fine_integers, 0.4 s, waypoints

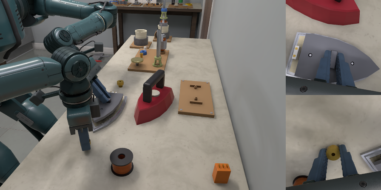R 445 -205 22, 0 1 -100, -46 89 1, 23. L 440 -37 49, 58 0 -81, 0 -100 1, 12. Base. Camera 663 -575 401, -16 84 -51, 98 19 0
44456,-20475,2220,-7426,30514,150,2338,44029,-3700,4945,29869,74,9601,1161,0,0,0

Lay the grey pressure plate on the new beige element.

44426,-20457,2245,-7427,30507,155,48,44003,-3699,4380,29848,77,9626,0,1,0,0
